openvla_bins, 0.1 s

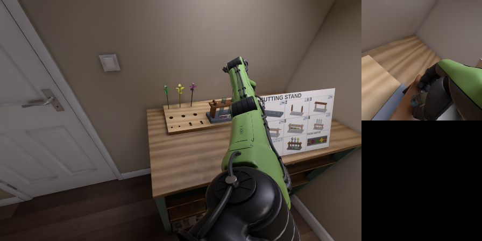R 370 -139 775, 8 79 61, 94 -27 22, 38, tips 15 20 124, 24 73 125, 7 74 125, -10 40 65. Base. Head -49 40. Camera 553, 0 -76 -64

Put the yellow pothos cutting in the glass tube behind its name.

128 126 126 129 128 128 101 128 128 128 128 128 128 128 128 128 128 128 128 128 128 128 128 128
